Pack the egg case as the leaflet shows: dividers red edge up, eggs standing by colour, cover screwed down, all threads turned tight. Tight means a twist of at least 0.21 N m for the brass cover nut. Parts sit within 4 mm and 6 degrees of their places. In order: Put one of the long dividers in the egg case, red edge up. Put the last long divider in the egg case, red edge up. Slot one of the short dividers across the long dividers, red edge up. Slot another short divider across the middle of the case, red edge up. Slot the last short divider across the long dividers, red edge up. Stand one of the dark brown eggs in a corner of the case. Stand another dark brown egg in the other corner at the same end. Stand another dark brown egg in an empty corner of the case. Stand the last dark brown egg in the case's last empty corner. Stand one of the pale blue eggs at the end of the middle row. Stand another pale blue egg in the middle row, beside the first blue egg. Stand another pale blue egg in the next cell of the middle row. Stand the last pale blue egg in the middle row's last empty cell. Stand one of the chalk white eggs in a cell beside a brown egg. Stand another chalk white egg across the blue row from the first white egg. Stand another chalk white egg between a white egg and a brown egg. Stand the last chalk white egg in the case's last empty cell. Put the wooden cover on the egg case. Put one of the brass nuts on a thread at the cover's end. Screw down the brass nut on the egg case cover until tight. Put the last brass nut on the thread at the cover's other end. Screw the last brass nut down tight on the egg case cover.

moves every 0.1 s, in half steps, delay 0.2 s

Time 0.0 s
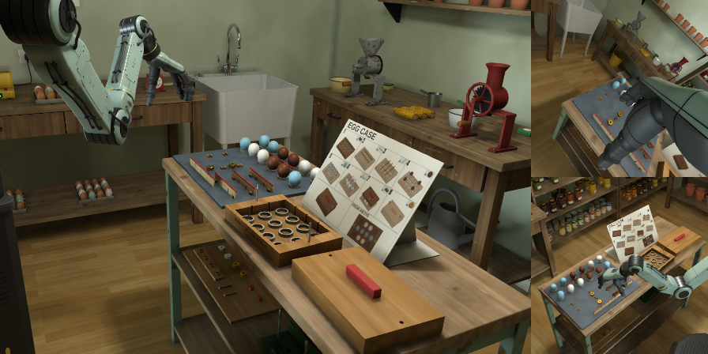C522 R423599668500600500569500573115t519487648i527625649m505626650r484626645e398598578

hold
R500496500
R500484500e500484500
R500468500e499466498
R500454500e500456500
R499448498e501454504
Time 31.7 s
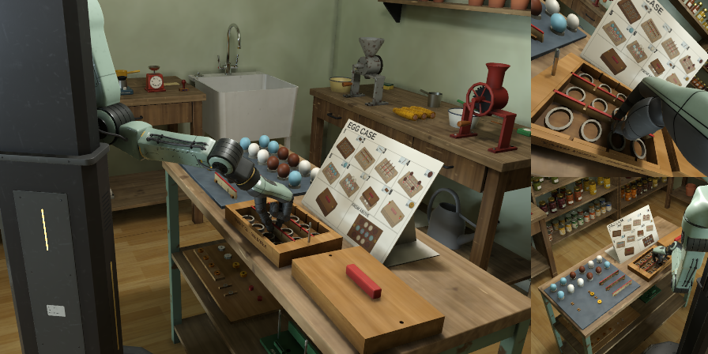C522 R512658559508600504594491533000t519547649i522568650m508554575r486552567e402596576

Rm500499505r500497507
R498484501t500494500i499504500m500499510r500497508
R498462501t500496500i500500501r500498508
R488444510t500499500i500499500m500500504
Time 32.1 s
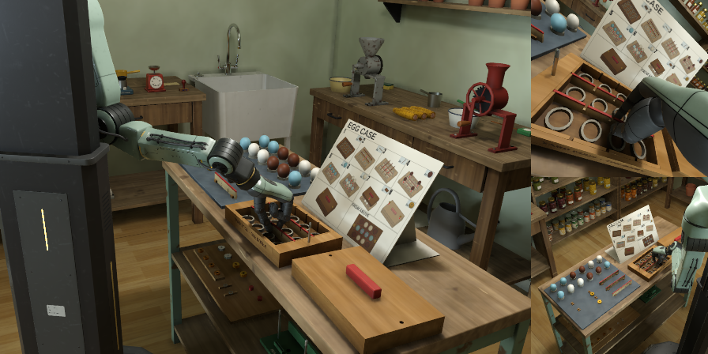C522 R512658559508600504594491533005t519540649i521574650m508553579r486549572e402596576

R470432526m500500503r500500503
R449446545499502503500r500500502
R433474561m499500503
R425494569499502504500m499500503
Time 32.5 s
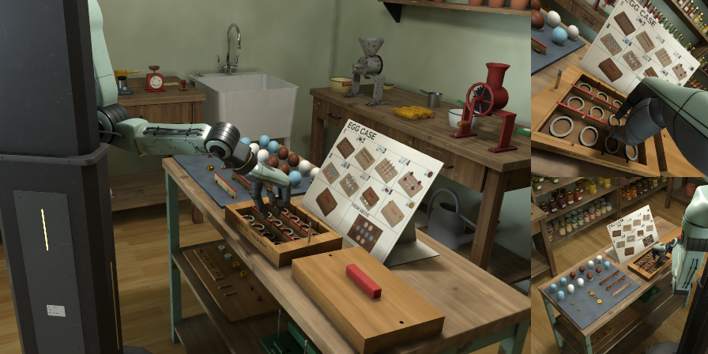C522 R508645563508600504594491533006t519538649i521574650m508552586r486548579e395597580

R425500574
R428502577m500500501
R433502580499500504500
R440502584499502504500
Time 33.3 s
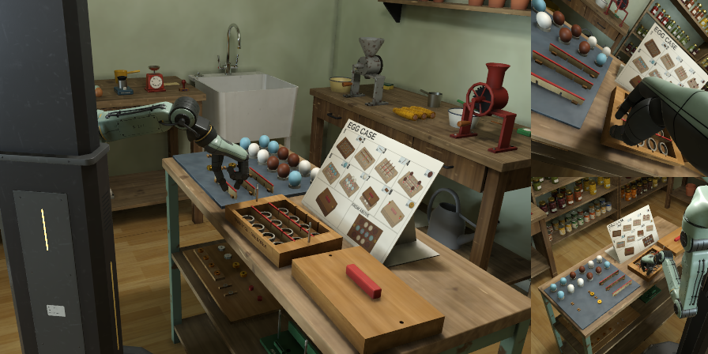C522 R479643598504600501595496530006t519538649i521574650m508552589r486548580e363597586

R486500590501500502500
R491500591501500502500
R492500595501502504500
R492504595
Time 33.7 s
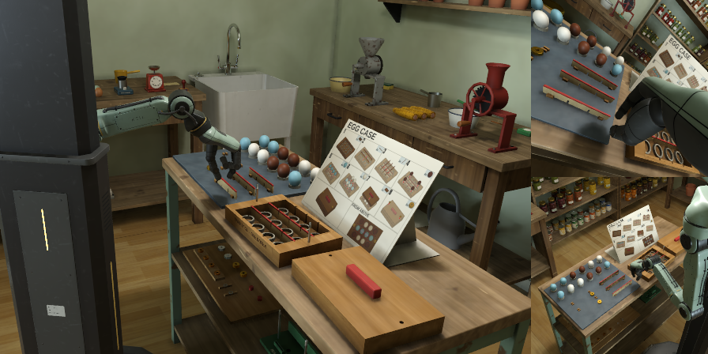C522 R474643618502600500596498529006t519538649i521574650m508552589r486548580e364597581

R493518578501500502500
R496532554
R498534528
R499528509
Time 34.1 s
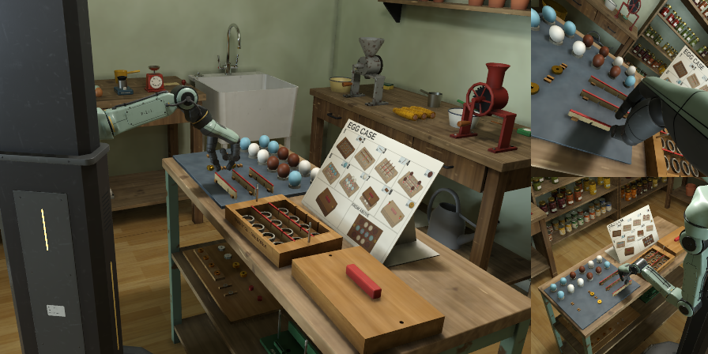C522 R472646636501600499596500528006t519538649i521574650m508552589r486548580e371598580

R498516501
hold
R500500500
hold
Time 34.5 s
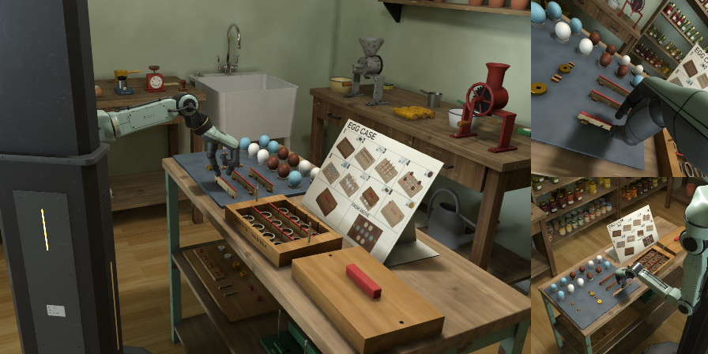C522 R472651639500600500596500528006t519538649i521574650m508552589r486548580e371598580

R502504499
R501516497
R501528497
R501530497
R501524497t500502500i500499500
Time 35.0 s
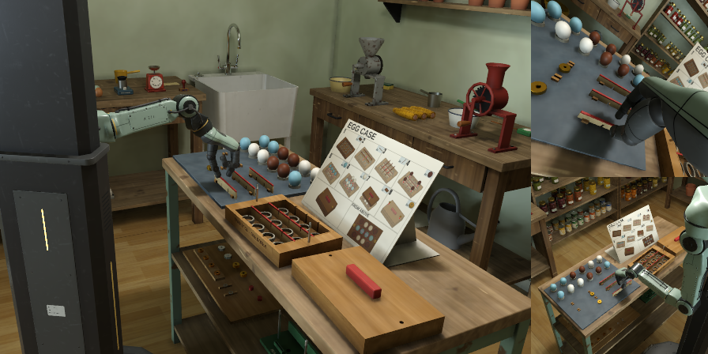C522 R472653638500600500596500528006t519538649i521574650m508552589r486548580e371598581

R500516500t500505500i500496500
R500508500t500505500
R500504500t500505500i500496500
Rt500505500i500496500
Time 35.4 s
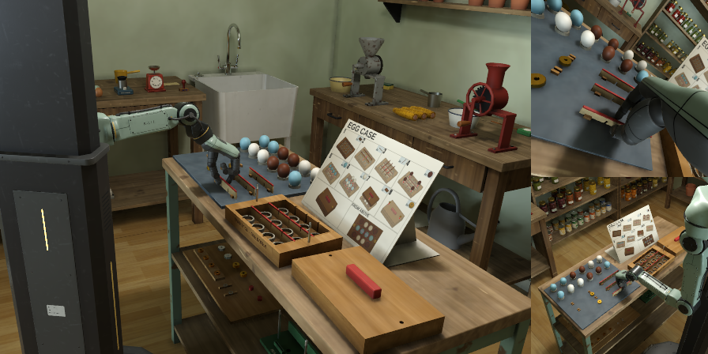C522 R473658638500600500596500528002t519541649i521572650m508552589r486548580e371598581

Rt500505500i500496500
Rt500505500i500495500
Rt500505500i501495500
Rt501504498i501496498
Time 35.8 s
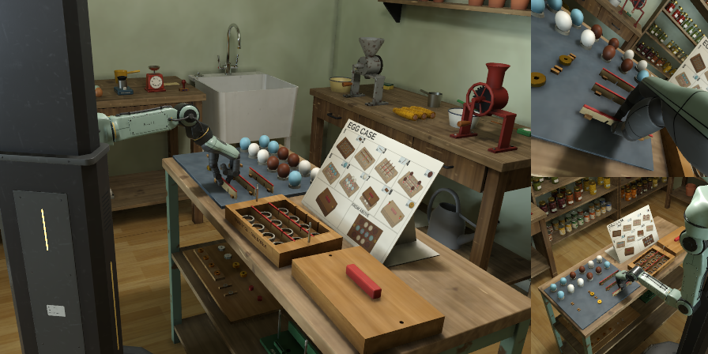C522 R473658638500600500596500528000t519546649i522568650m508552589r486548580e371598581

Rt501509496i502491496m500500497r500501497
R500496500t501514494i502486494m500500496r500500496
R500474500t501513495i502487495
R499448498m500500496r500500497
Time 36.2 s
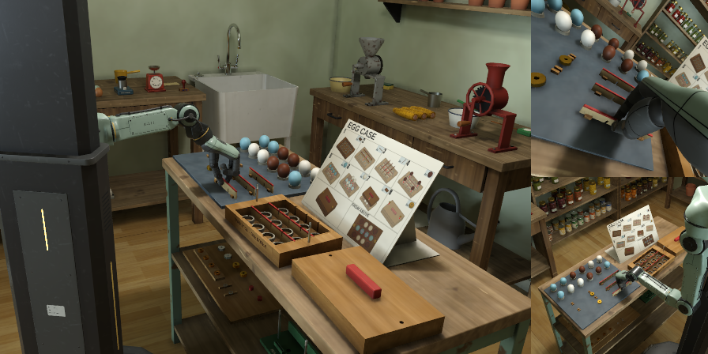C522 R473658638500600500596500528000t520548648i522566650m508552588r486549578e371598581

R502422493t502512496m500500496r500500497
R507410483501502502500r500500497
R515418468499506503500m500500496r500501497
R519436454499512504500m500500496r500501497
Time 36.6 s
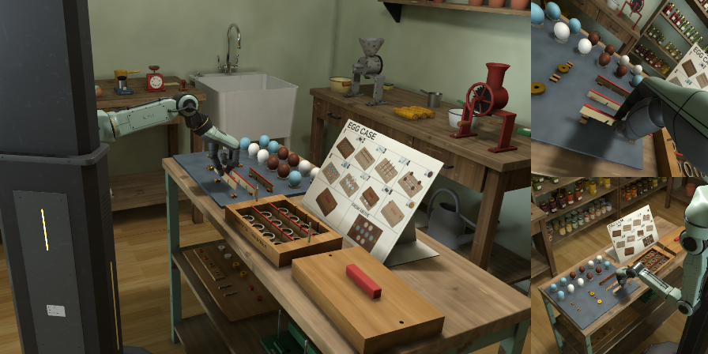C522 R473645637501600500596499528000t519549648i522566650m508552583r486548574e371598581

R522460449500524506500
R522478449500532506500m500500497r500501497
R526488442500536506500
R529494430499536509500m500501498r500501498
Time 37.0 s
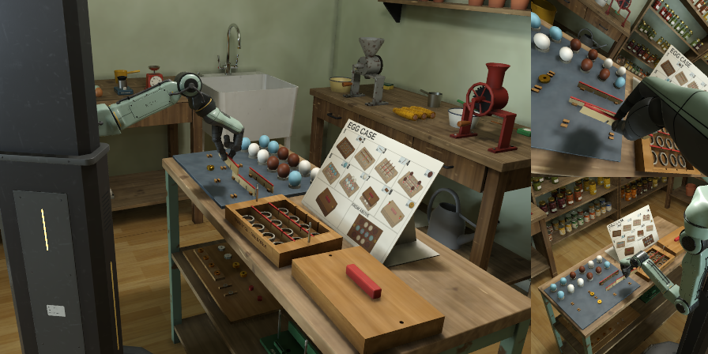C522 R477633627497600501599502515000t519548648i522566650m508553579r486549571e374598583

R533498425499536509500m500501498r500502498
R534500422500536506500
R536500422500536506500
R539500423499536509500
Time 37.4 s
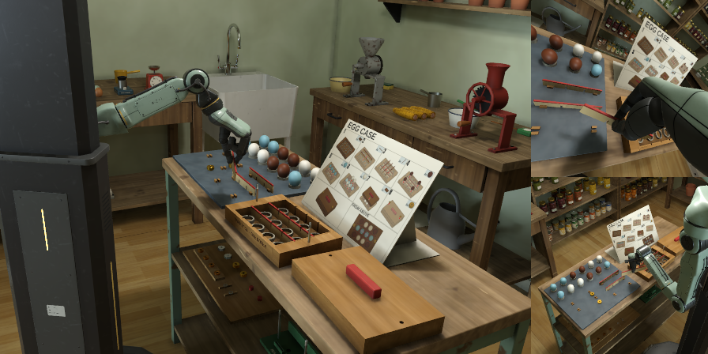C522 R484632610492600504598509484000t519548648i522566650m508554576r486552567e379598586

R542500426499536509500
R544500427498536507500
R546500427498536507500
R547500429498536507500
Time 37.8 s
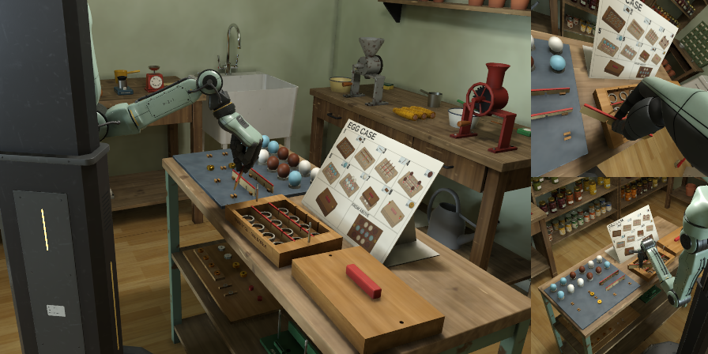C522 R492632593487599508590515458000t519548648i522566650m508554576r486552567e390598587

R550500432498536507500
R553500433498536507500
R558498436500536506500
R558498436500536506500
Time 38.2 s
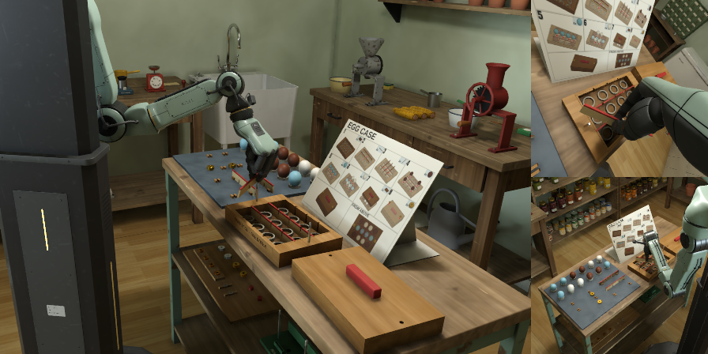C522 R502632580484598511576520438000t519548648i522566650m508554576r486552567e405595586

R558500438498536507500
R557500440498536507500
R554500443500536506500
R549506449500532506500
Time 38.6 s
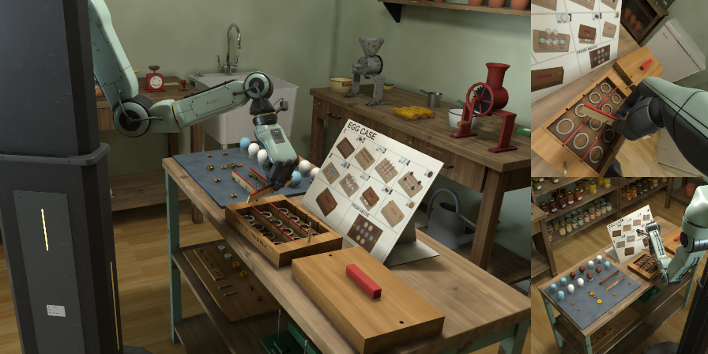C522 R514632566482597517554524420000t519548648i522566650m508554576r486552567e423589583

R541520456499528504500
R533536465499520503500
R522552476498510501500
R512560490
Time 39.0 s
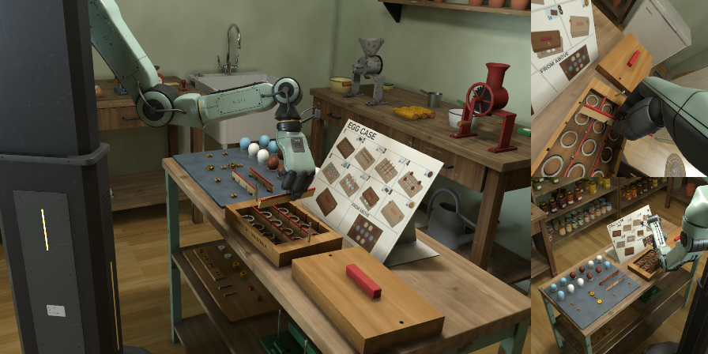C522 R525635556482596522533527410000t519548648i522566650m508554576r486552567e437581579

R503550497
R500534500
R499518503
hold
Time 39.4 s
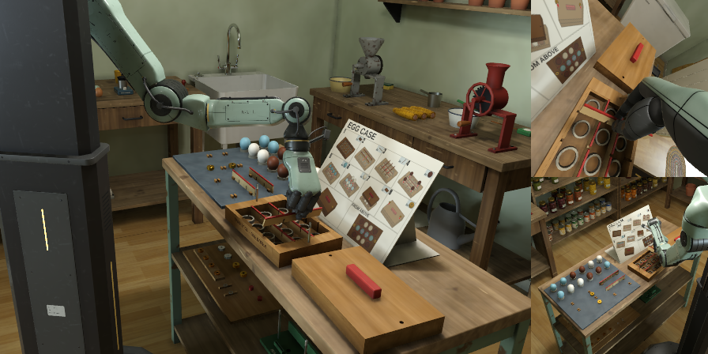C522 R527646553481596522530527409000t519548648i522566650m508554576r486552567e439579578

hold
R498500501
R499506503499500498500
R497510503499502496500t503512496
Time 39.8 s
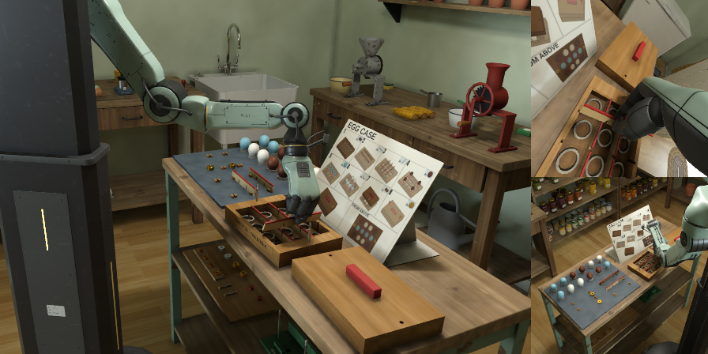C522 R527648553482596521531526409000t519548648i522566650m508554576r486552567e438580578

R497510503
R498508501
R499506498497502499500
R501504497496504499500
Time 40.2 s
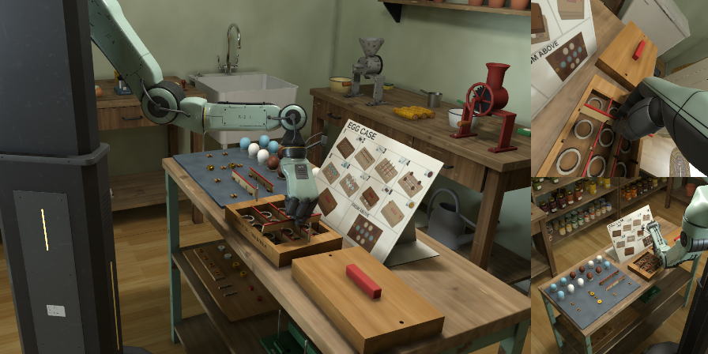C522 R527650554484596521530525408000t520548648i522566650m508554576r486552567e437581579

R503504501496502499500
R506502505497500497500
hold
R500502500499498496500
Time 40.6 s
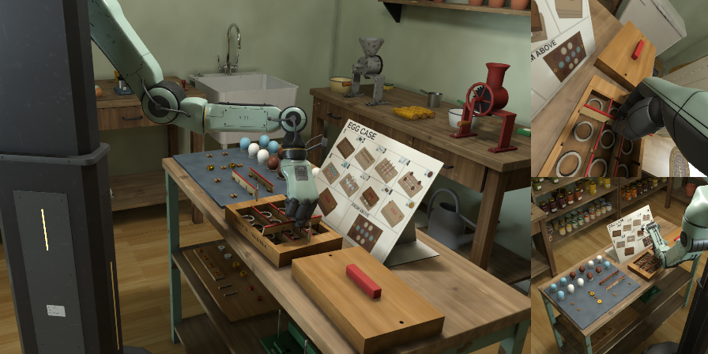C522 R527651554485597519529522407000t520548648i522566650m508554576r486552567e437581580

R500502500496496493500
R499502503491496492500
R497500505484498488500
R494502508479500486500
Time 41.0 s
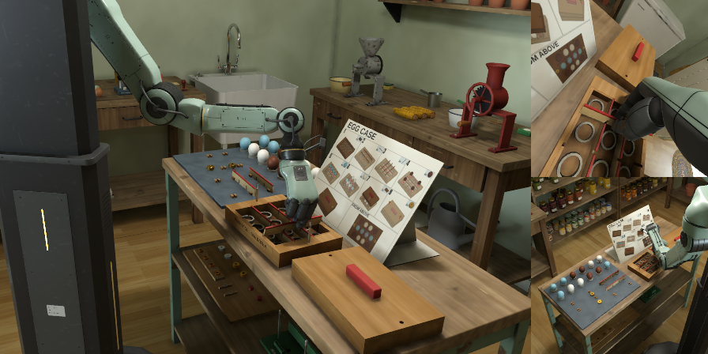C522 R527651554488598516532519407000t519548648i522566650m508554576r486552567e434583581

R492504509479500488500
R494506508480500489500
R494506508482502489500
R496504508484502490500
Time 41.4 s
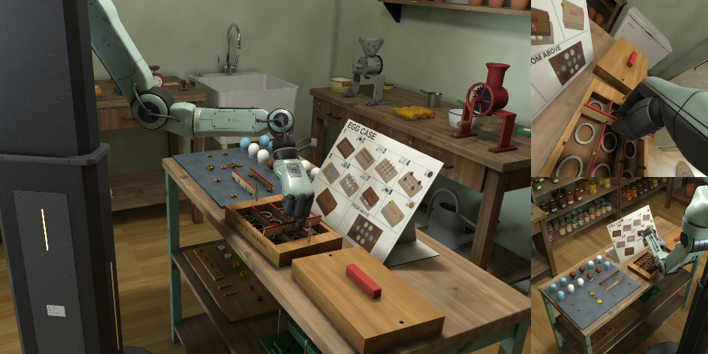C522 R526652555498600499533500406000t520548648i522566650m508554576r486552567e427587585

R497502503490500495500
R499502503
hold
R500500500
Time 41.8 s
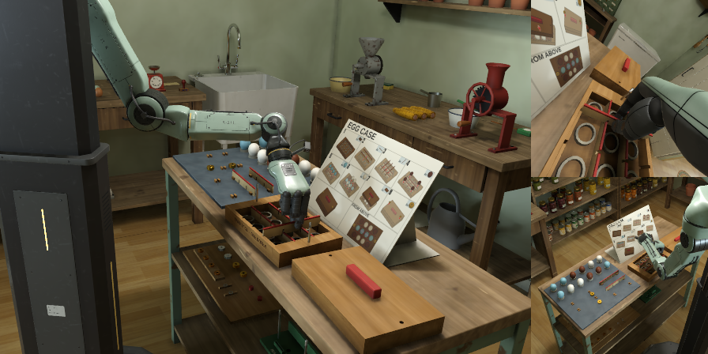C522 R526653555503600492533491406000t520548648i522566650m508554576r486552567e425588586

hold
R500504500
R498510501
R497512499
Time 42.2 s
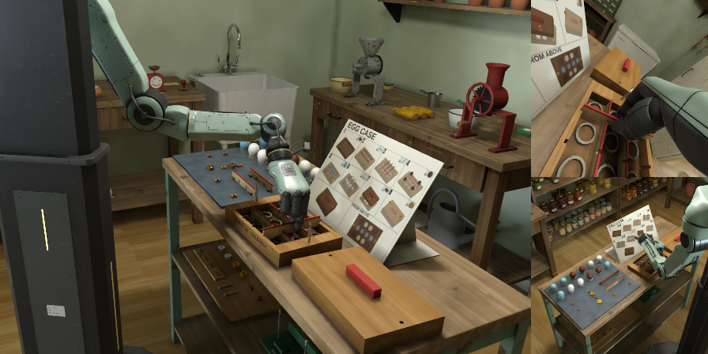C522 R526653555503600492533491406000t520548648i522566650m508554576r486552567e425588586

R500514500
R500514500
R500512500
R500510500
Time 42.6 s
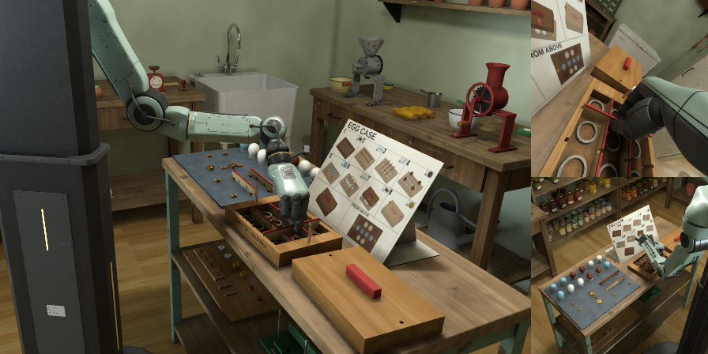C522 R526656555503600492533491406000t520548648i522566650m508554576r486552567e425588586

R500508500t502509497i501490496
Rt501503499i501497499
R498500501t500499500i500501500
hold
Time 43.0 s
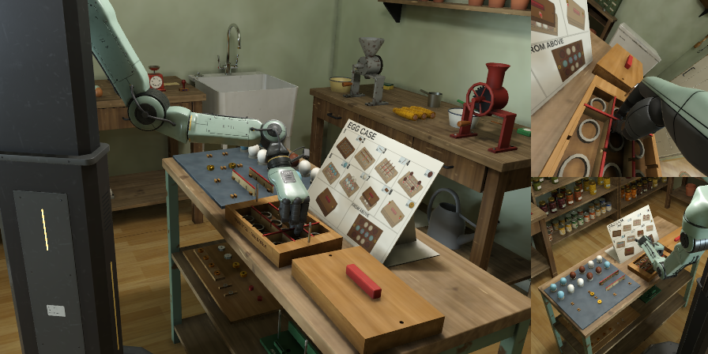C522 R526658555503600492533491406000t520548648i522566650m508554576r486552567e426588586

Rt500499500i500501500
Rt500499500
Rt500497500i499503500
Rt500492500i499506500m500499503r500498503
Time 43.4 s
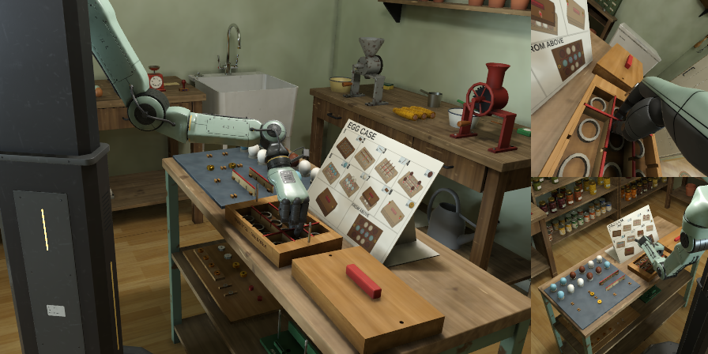C522 R526658555503600492533491406000t519547648i522568650m508554576r486552567e425588586

R500494500t500491500i499506500m500500505r500497507
R500472500t500491500i499503500m500497507r500497509
R497450505t500497500i500501500m500499508r500498508
R492438521501496502500m500500505r500500505
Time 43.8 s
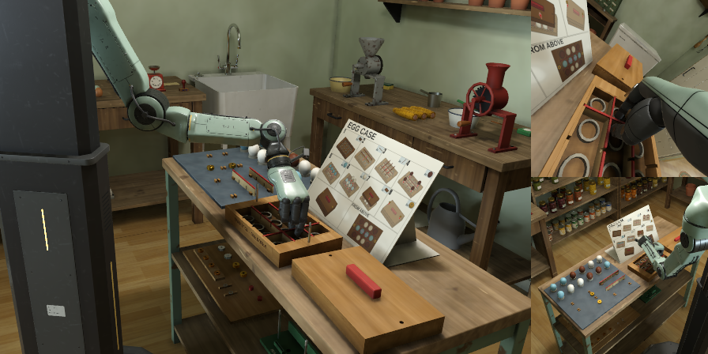C522 R526654555503600492533491406007t519537648i521574650m508552582r486549575e425588586

R487440540501488502500t500502500m500501505r500500503
R484462549501478502500r500500502
R482484556501468502500m500500503
R479496567501462504500m500501502
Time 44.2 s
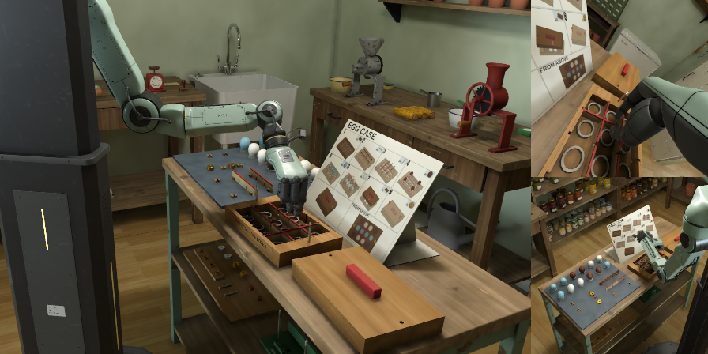C522 R524643563503600492541492409006t519538648i521574650m508552587r486548579e419591588

R476500577501462504500
R474502577501464502500m500500501
R473502580503464501500
R473500580503462501500
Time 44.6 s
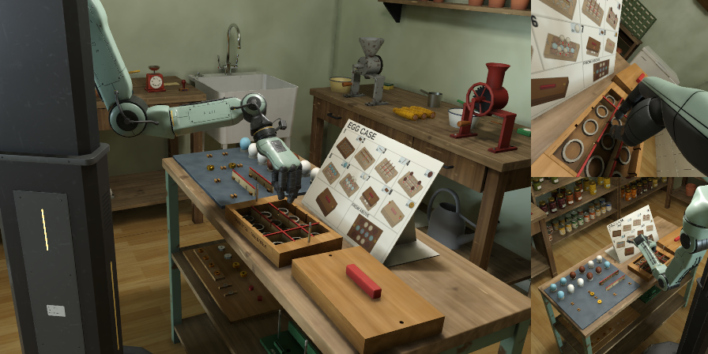C522 R518643581503600493568493427006t519539648i521574650m508553589r486548579e409594590

R472500578503462503500
R469500577503464503500
R467502577503464503500
R467502577503462501500
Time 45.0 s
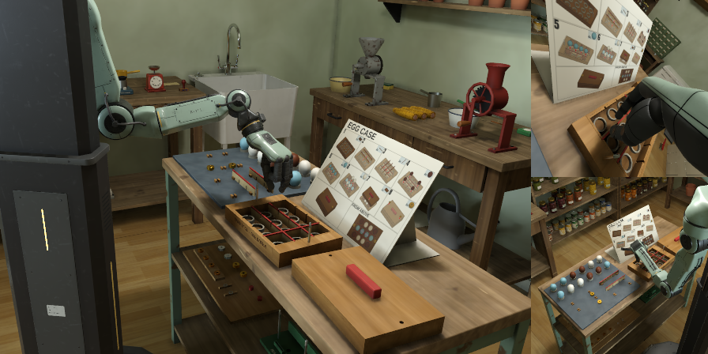C522 R511643599503600495586495449005t519539648i521574650m508552590r486548579e400596591

R467500575503462501500
R464500574503462503500
R462502575503464503500
R462500575503464503500
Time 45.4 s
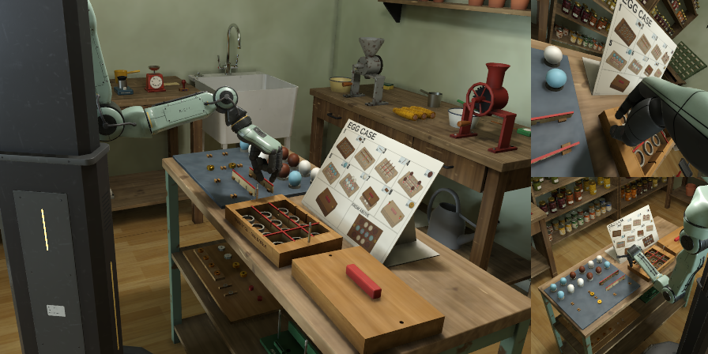C522 R505643614503600497596496472005t519539648i521574650m508552590r486548579e392598590

R460500573503462503500
R460500573503462503500
R461502571503464503500
R464502566503464503500
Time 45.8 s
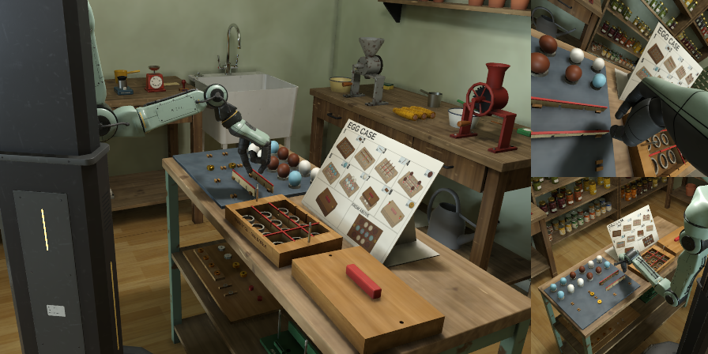C522 R496643630502600498600498501005t519539648i521574650m508552590r486548579e388598590

R467506556503464503500
R474518546503474501500
R482530535503486501500
R488536521503494501500
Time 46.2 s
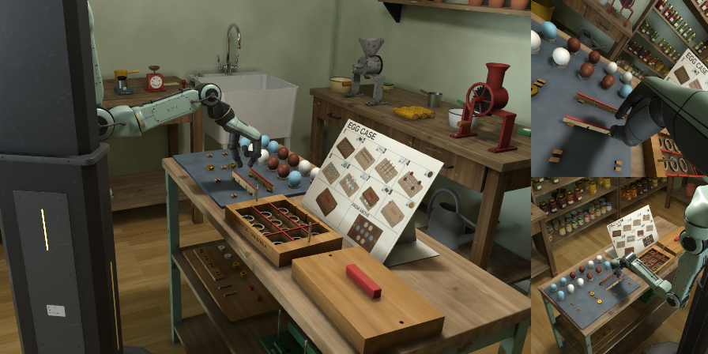C522 R489645643501600499597499525005t519539648i521574650m508552590r486548579e386598589

R496530508
R499518503
hold
hold
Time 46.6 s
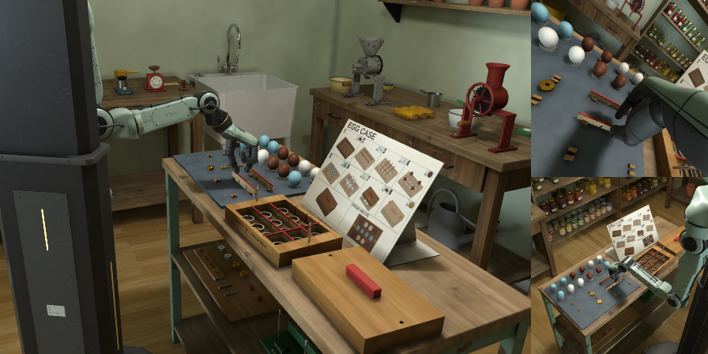C522 R487651646500600500596500528005t519539648i521574650m508552590r486548579e385598589

R499502498
R501514496
R501526496
R501530497
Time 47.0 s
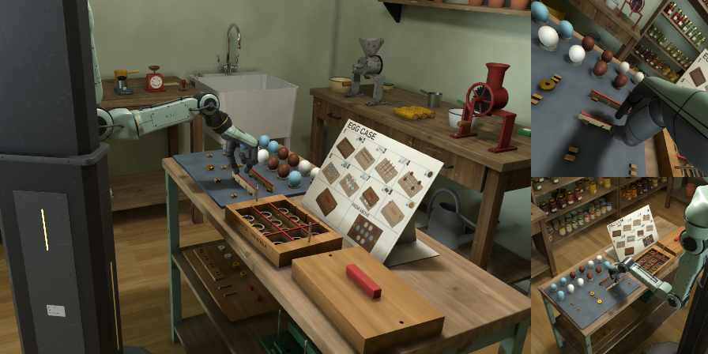C522 R487652646500600500596500528005t519539648i521574650m508552590r486548579e385598589

R499526498i500499500
R499516498t500503500i500496500
R500508500
R500504500i500496500
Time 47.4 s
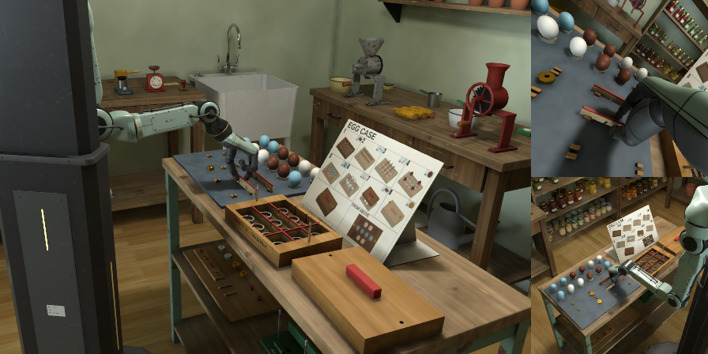C522 R487658645500600500596500528004t519539648i521573650m508552590r486548579e385598589

Rt500503500i500496500
Ri501496500
Rt500503500i501495500
Rt500503500i501495500
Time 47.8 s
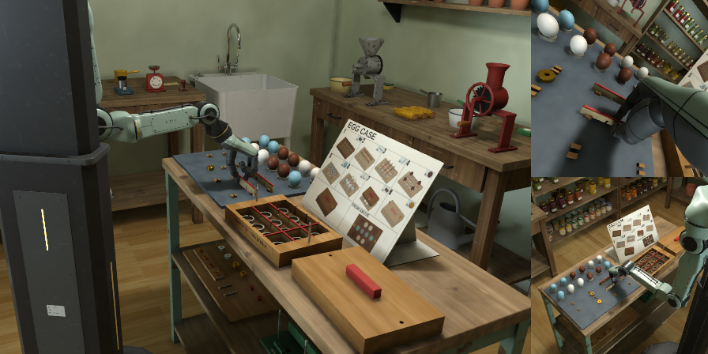C522 R487658645500600500596500528000t520543648i522568650m508552590r486548579e385598589

Ri500496500
Rt500499500i500498499
Rt501504498i501494497m500500499r500500499
Rt501510497i502489496m500499496r500500496
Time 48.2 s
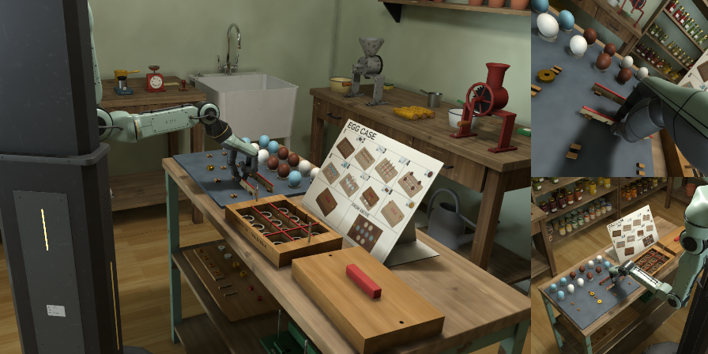C522 R487658645500600500596500528000t520544648i522565651m508552590r486548579e385598589

R500498500t501514496i502487495
R500480500t501512496m500500496r500500496
R499456498i502487495m500500496r500500497
R503430491m500500496r500500497
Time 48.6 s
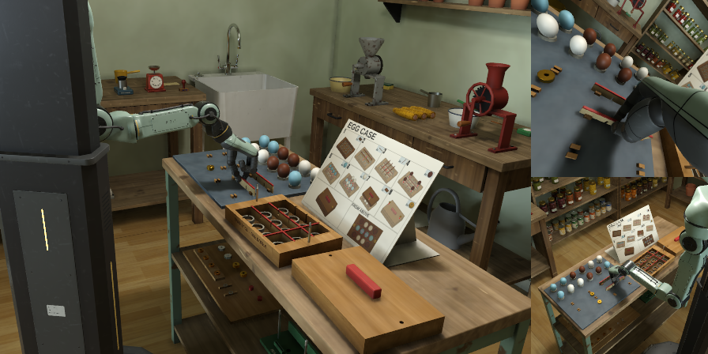C522 R487657645500600500596500528000t519546648i522564650m508552586r486548575e385598589

R511414480m500500496r500501497
R526428456501508502500m500500496r500501497
R541454431500518506500
R551478415500522506500m500500497r500501497
